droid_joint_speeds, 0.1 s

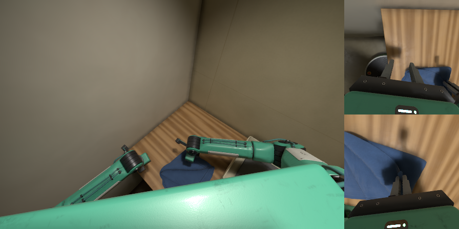R joints 32 39 -79 105 36 -77 9, 402 -169 66, 5 -3 -100, 86 -51 6, 7. L joints 9 31 -54 119 14 -88 84, 379 116 134, 24 -5 -97, 39 -91 15, 44. Torso joints 892. Base. Head -9 52. Camera 129 -12 876, 61 -9 -79, -15 -99 0

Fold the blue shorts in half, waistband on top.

[0.00, 0.00, 0.00, 0.00, 0.00, 0.00, 0.00, 0.93, 0.00, 0.00, 0.00, 0.00, 0.00, 0.00, 0.00, 0.60, 0.000, 0.000, 0.000, 0.00, 0.00, 0.00]
